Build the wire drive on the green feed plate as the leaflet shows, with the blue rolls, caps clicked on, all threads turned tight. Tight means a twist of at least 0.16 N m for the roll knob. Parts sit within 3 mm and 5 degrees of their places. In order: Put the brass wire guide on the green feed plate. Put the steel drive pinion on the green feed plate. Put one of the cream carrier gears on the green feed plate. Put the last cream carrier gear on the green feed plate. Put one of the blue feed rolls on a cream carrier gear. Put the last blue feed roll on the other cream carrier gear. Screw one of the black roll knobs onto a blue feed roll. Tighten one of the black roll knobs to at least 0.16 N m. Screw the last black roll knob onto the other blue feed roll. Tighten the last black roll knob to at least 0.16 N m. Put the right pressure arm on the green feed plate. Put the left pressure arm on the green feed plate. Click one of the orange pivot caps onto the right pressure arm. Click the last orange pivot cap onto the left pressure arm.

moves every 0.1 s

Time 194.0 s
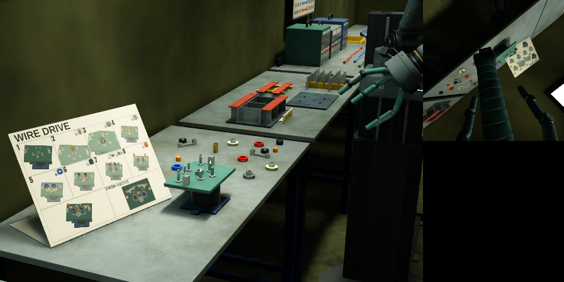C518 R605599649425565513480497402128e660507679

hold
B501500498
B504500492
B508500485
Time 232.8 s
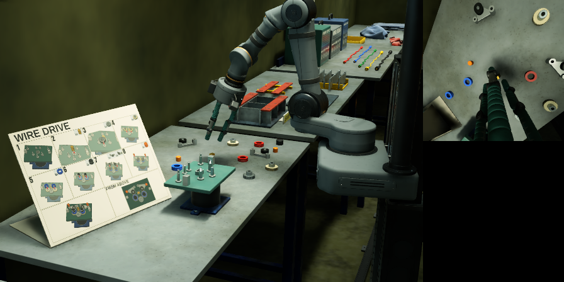C518 R506645736467593517556505583041e571538704

R497504498513488493500
R497505497513489493500
R497505497511490493500
R498506498510491494500
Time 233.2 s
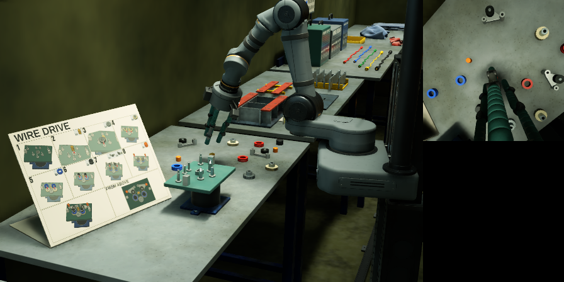C518 R505647734472592526542487590041e564538696

R499509500507494496500
R500513499
R500511500
R500507500
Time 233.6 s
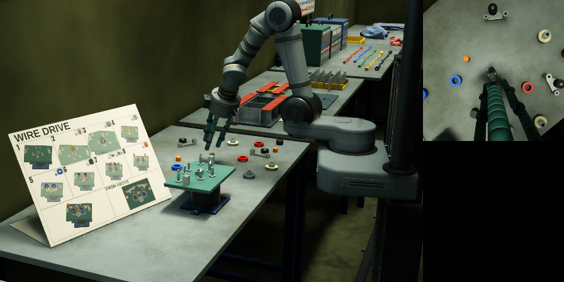C518 R504652734474591531537480591041e558539694

hold
hold
hold
hold
hold
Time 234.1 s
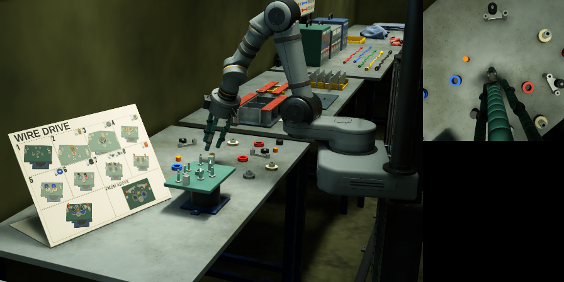C518 R504652734474591531537480591041e558539693

R501506499500502500496
R502511498500505500492
R501514497
R500513498501502500491
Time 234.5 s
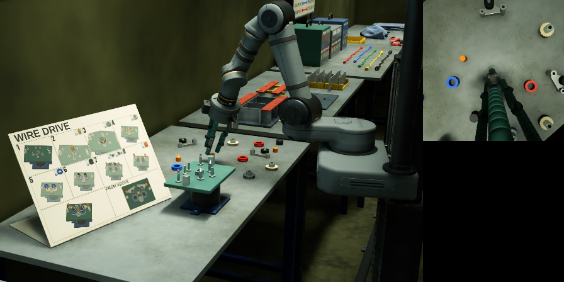C518 R505657734475591532541480589032e553541692

R500511500
R500507500
R500503500
hold
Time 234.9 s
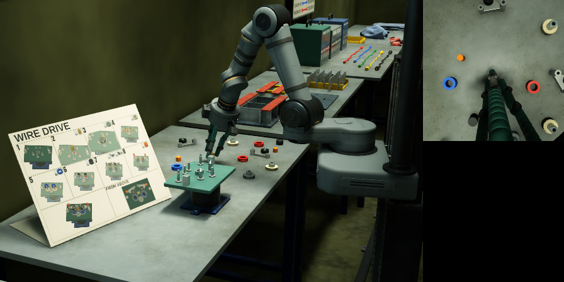C518 R505660734475591532541480589028e549543690

R500500500
hold
hold
R500500500500500500483
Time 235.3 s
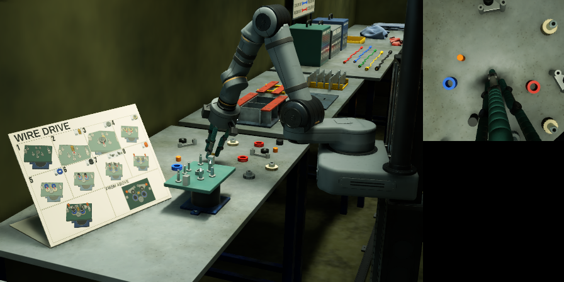C518 R505660734475591533541479589028e549543689

hold
hold
hold
hold
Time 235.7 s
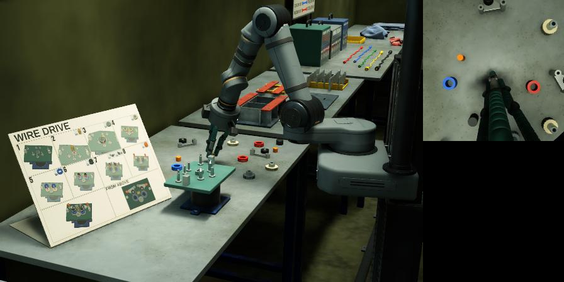C518 R505660734475591533541479589020e549543689

hold
hold
hold
R499490500499499500500
R500481500498499501500
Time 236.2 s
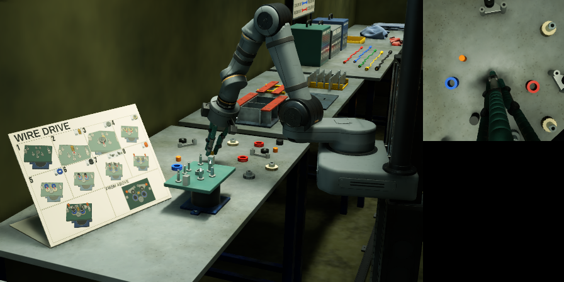C518 R504657733475591533541479589020e550542690

R501476495497497502500
R501474486495495503500
R499472478495494504500
R497471468494492504500
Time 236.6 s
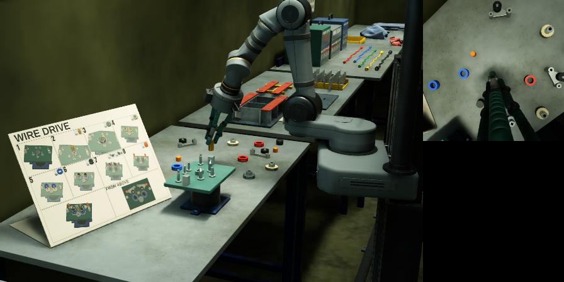C518 R504645727469591526536486592020e566538693

R496470458493490504500
R495472451493489503500
R494475448494488502500
R493479446496487501500
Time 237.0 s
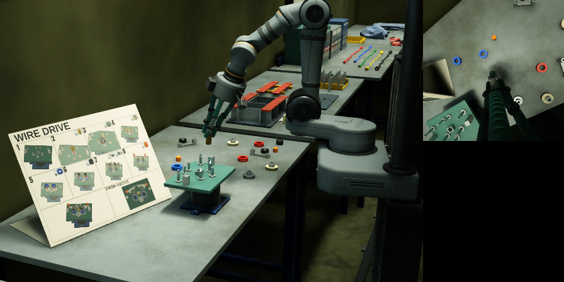C518 R502633706462591513521495598020e581537690

R493481446498487501500
R493483445499488500500
R493485444500489499500e499500492
R493488444502489499500
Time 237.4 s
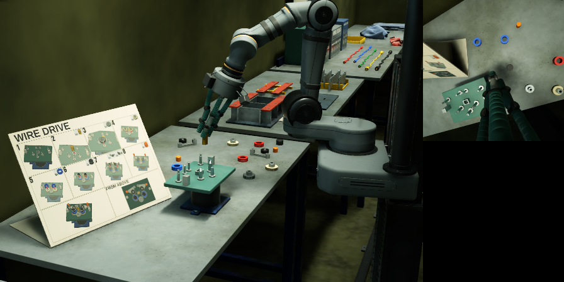C518 R499626682460592506504495600020e584538686

R493490445503490498500
R493493445505492498500
R493496445507494499500
R494501449508496499500
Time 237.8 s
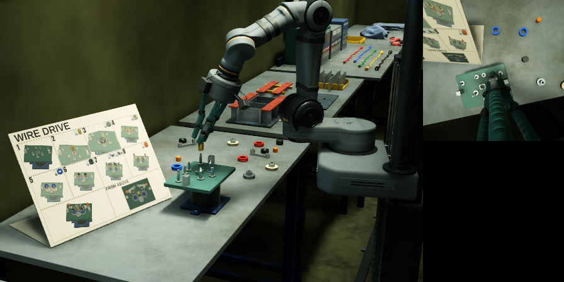C518 R497624659462592510493486599020e577537676

R495506454508497499500
R496513468505498500500
R497517482502499501500
R499515493
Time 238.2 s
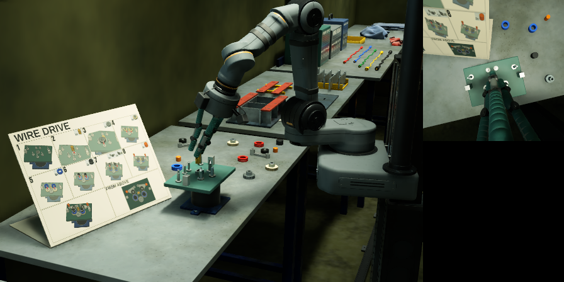C518 R495630646463591516491479597020e569537663

R500509499
R501504500
hold
R500500500
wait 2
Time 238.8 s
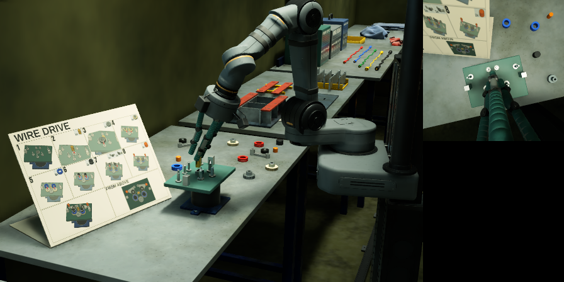C518 R495631646462591516491480598020e568537663

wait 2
R501500500
R502502500500501500500
R502504500
R501505501
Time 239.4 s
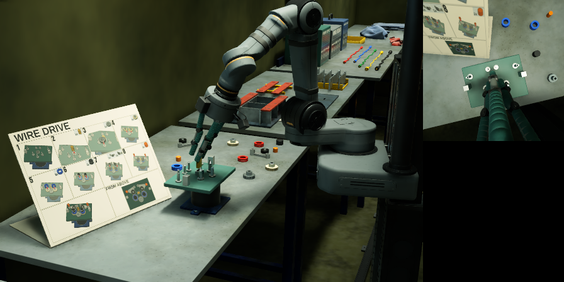C518 R496632646462591516492480598020e568537662

R500505500
R500505500
R500505500
hold
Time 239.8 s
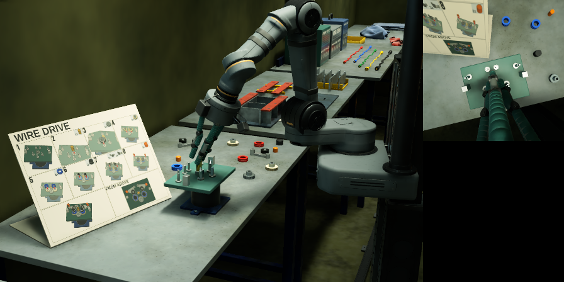C518 R496634647462591516492480598020e567537662

R501503500
R501502500500500499500
hold
hold
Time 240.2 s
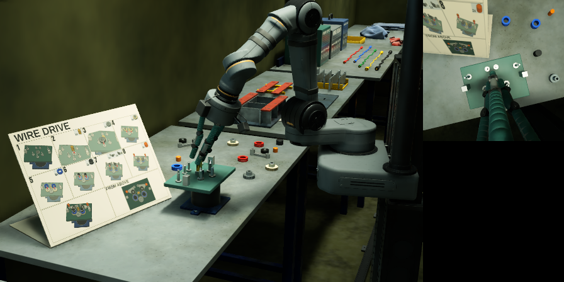C518 R496634647463591516492480598020e567537662

R500502501
hold
R499501501
R499501500
R499502499
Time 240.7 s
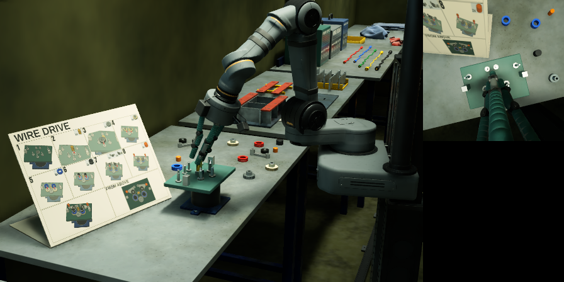C518 R496634647463592516492480598020e567537662

R500502499
hold
R500503500
R500504500
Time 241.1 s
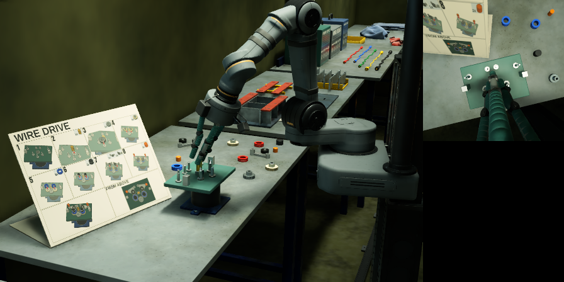C518 R496634646462591516492480598020e567537662

R500505500
hold
R499500500500500500500
hold
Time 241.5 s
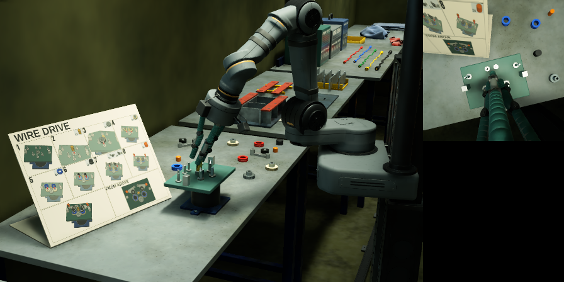C518 R496634646462591516492480598020e567537662

hold
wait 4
R500501500
hold
R500502500500499500500
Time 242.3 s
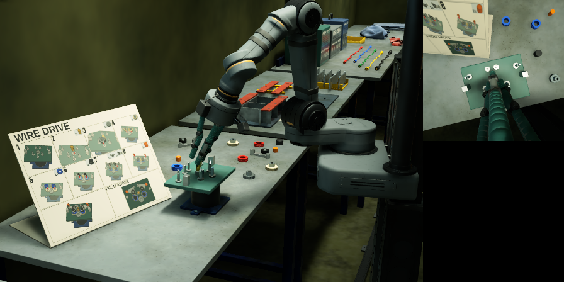C518 R496634646462591516492480598020e567537662

R501502500500496499500
R501502500500494499500
hold
R500501501500500500500
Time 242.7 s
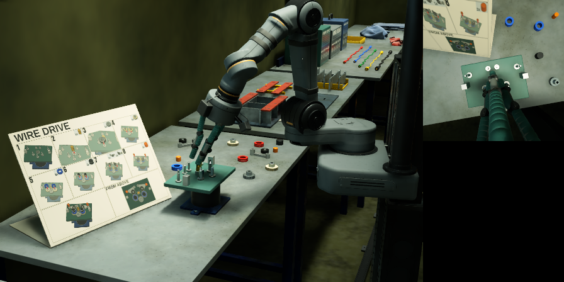C518 R496634646461591513486480597019e568537663

R499501501500504500500
R499502501500507500500
R498501500501508500500
R499501500501507500500
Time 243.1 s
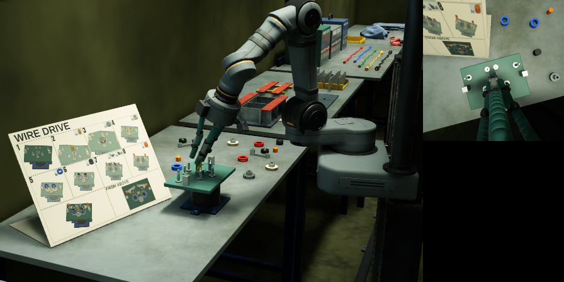C518 R496634646463591517496480598020e567537661

R500502499500504500500
R501502500500500500500
R502501500500496500500
R501501501500493499500
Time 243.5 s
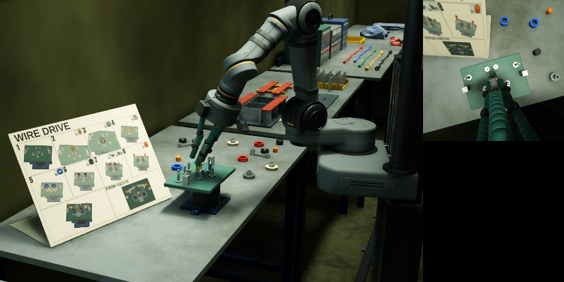C518 R496634646462591517494479598019e567537661

R500502502500492499500
R499502502500493499500
R498501501
R498501500500501500500
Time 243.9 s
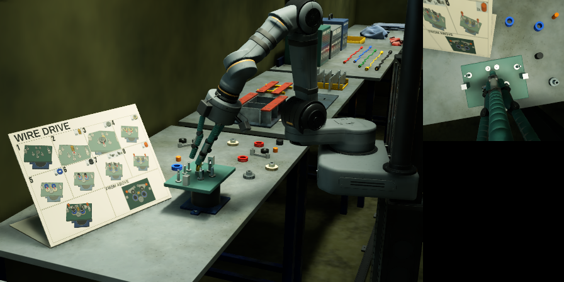C518 R496634647462591514486480597019e568537663

R499502499500505500500
R500502498500507500500
R501501499500508500500
R502501500500507500500
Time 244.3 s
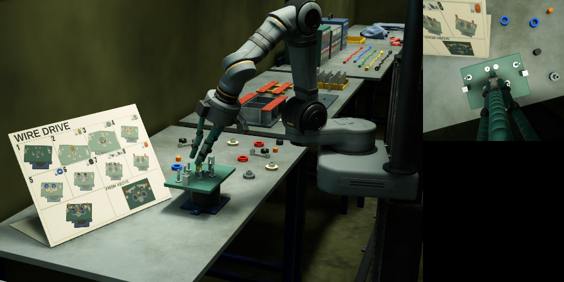C518 R496634646463591517495480598019e567537661

R501501502
R500502502500500500500
R499503502500496500500
R499503500500494500500
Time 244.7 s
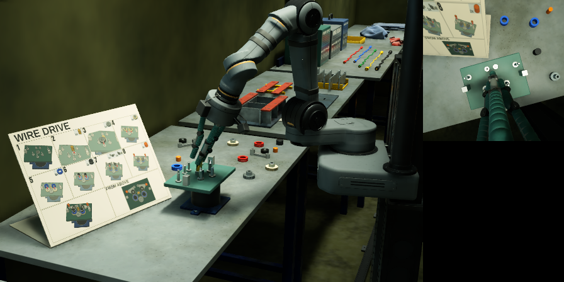C518 R496634646462591516494480598019e567537661

R499504500
R499505500
hold
R499500500500500500500
hold
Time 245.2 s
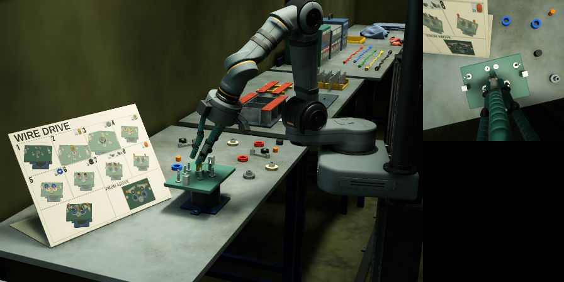C518 R496634646461591516492480598019e568537662

hold
hold
hold
R500501500
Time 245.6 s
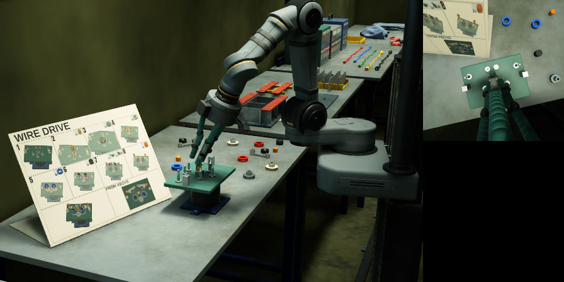C518 R496634646461591515492480598019e568537662

R500502499
R500503499500499500500
R500503499500496499500
R500503500500494499500
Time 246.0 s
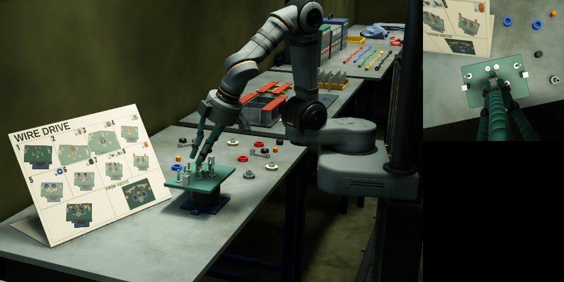C518 R496634646461591515490480597019e568537662

R499502500500493500500
R499502500500493500500
R499502500500494499500
R499503500500494499500
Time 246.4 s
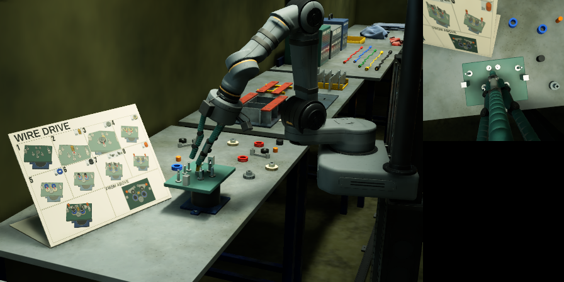C518 R496634646460591511479480596019e569537665

R499503499500495500500
R499502499500495500500
R499502500500495500500
R499502500500496500500
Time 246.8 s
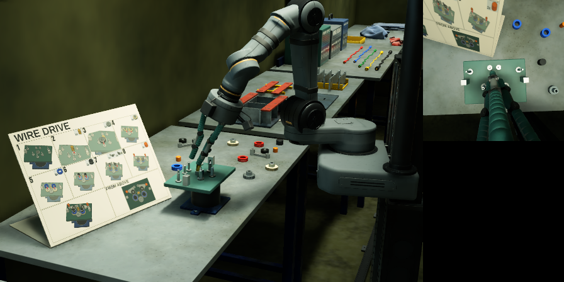C518 R496634646459591508473480594019e569537666

hold
hold
hold
R498502500500502499500
R498502500500507500500
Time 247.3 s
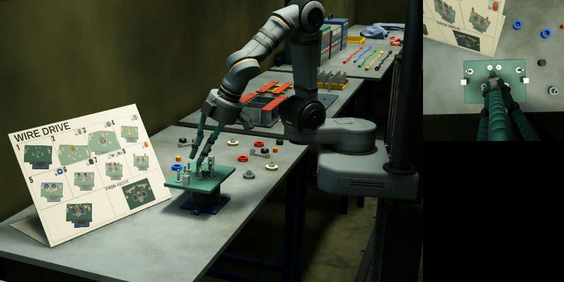C518 R496634646459591508473479594019e569537666

R498502500499512500500
R499502500499514500500
R499502501500514500500
R499502501500511500500
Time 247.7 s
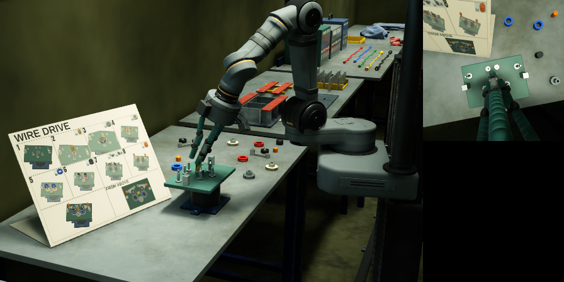C518 R496634646461591514488480597019e567537662

R499502501500509500500
R499502501500508501500
R499502500500508501500
R499502500500507500500
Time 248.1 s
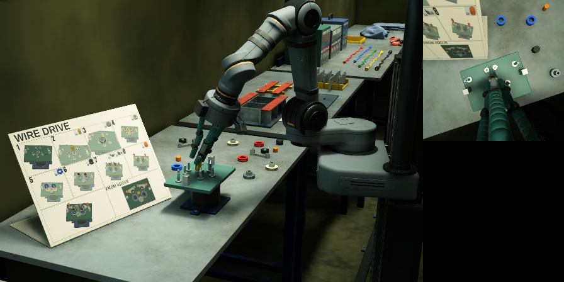C518 R496634647463591519501480598019e566537659

R499502500500507500500
R500502500500507500500
R500502500500505500500
R499502500
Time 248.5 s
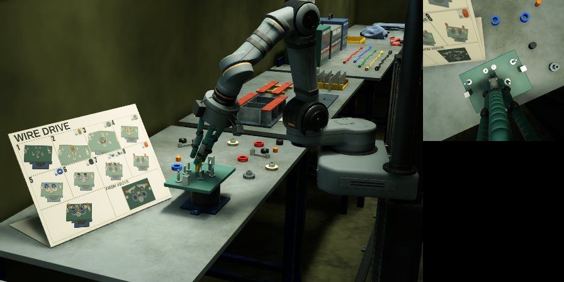C518 R496634647465591523511480597019e564538657

hold
hold
R499502500500495500500
R499502500500489500500
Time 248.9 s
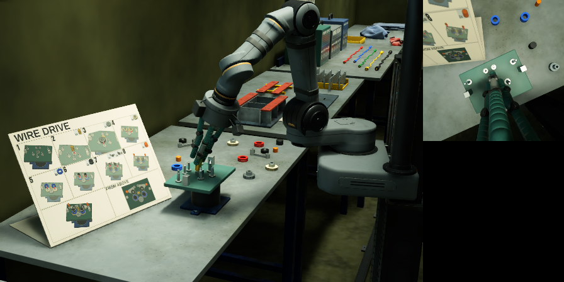C518 R496634647465591523511480597019e565538658

R499502500500486500500
R499502499500487500500
R499502499500492499500
hold
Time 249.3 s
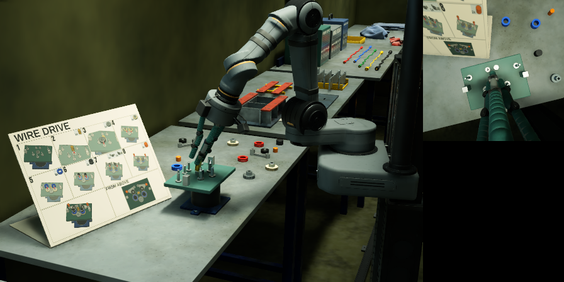C518 R496634647461591516493480598019e567537662

hold
hold
R500501500500499500500
hold
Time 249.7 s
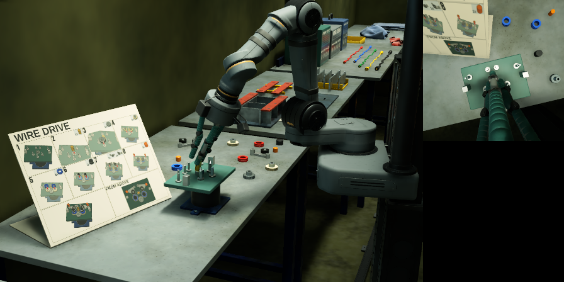C518 R496634646461591515492480598019e567537662

R500501500500500500500
hold
R500502500500498500500
R500502500500495500500
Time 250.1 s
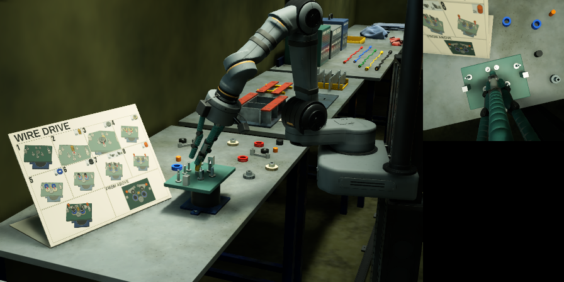C518 R496634646461591515491480598019e567537662

R500502500500495499500
R500501501500497499500
R500501501500501500500
R499502501500505500500
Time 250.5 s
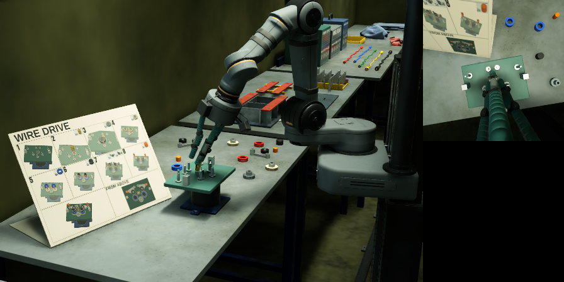C518 R496634647460591513487480597019e568537663

R499502501500508500500
R499501500500508500500
R499501499500506500500
R500501499
